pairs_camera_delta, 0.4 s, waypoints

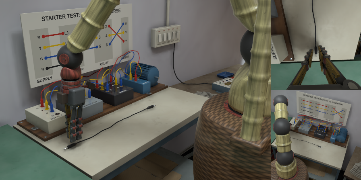R -221 156 1035, -3 95 31, 74 23 -63, 20. Base. Camera 561, -1 -93 -35

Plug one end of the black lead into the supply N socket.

position x=+0 y=+29 z=+10 rotation rx=+0.1 ry=+0.3 rz=+0.2 | base forward=+0 left=+0 turn_left=+0.0
